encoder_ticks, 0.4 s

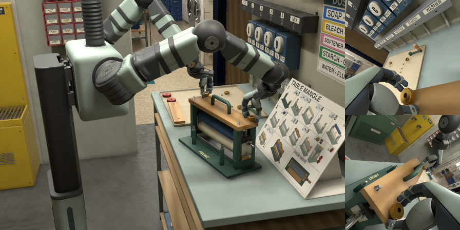R joints 124 21 3 74 -41 -59 -84, 530 -201 1062, 3 2 -100, -22 97 1, 36, tips 13 15 104, 20 64 105, 5 64 105, -8 34 55. L joints 140 -13 37 111 54 -9 59, 491 97 1061, 7 2 -100, -74 -67 -7, 36, tips 13 -15 104, 20 -64 105, 5 -64 105, -8 -34 55. Torso joints 817. Base. Camera -152 -1341 1605, 30 88 -38, 94 -34 -3
3462,2285,2085,2891,1583,1381,1098,36,13,15,104,20,64,105,5,64,105,-8,34,55,3643,1898,2470,3308,2666,1948,2714,36,13,-15,104,20,-64,105,5,-64,105,-8,-34,55,817,0,0,2048

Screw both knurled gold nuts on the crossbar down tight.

3462,2285,2084,2892,1583,1382,1099,28,13,20,104,20,60,105,5,60,105,-8,34,55,3643,1899,2469,3310,2665,1951,2712,27,13,-20,104,20,-59,105,5,-59,105,-8,-33,54,817,0,0,2048
